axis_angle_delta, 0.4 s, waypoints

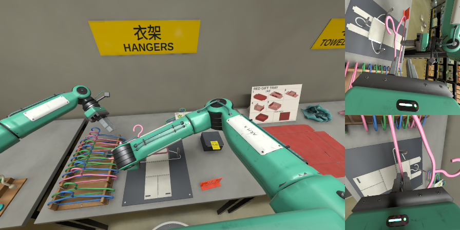R 473 131 169, 49 0 -87, 87 1 49, 6. L 565 247 282, -51 -58 -64, -78 0 62, 22. Base. Camera 139 -6 743, 73 -8 -68, -11 -99 0

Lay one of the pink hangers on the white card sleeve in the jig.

right position: 2.4 -4.3 -1.7; rotation: 0.02 1.00 -0.02 16.0; gripper: 0.0
left position: -9.7 12.3 -2.6; rotation: 0.00 -1.00 -0.01 22.4
base: 0.0 0.0 0.0
